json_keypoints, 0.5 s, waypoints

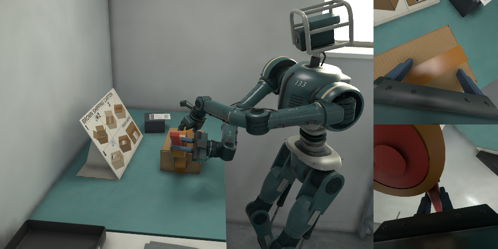R 631 70 215, 96 -19 18, 26 66 -70, 22. L 516 -189 120, 24 -42 -88, -87 -49 0, 110. Base. Camera 910 1194 816, -25 -88 -41, -97 26 3
{"right": {"points": [515.3, 92.6, 192.9, 625.6, 56.2, 229.6, 636.6, 83.9, 200.3]}, "left": {"points": [487.8, -138.5, 224.9, 459.6, -221.0, 119.8, 572.9, -157.2, 119.9]}, "base": [0.0, 0.0, 0.000]}

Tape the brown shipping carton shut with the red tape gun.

{"right": {"points": [509.4, 74.3, 204.1, 621.0, 41.1, 235.0, 627.0, 55.8, 222.5]}, "left": {"points": [488.8, -138.6, 219.3, 460.1, -220.4, 113.9, 573.4, -156.7, 113.8]}}
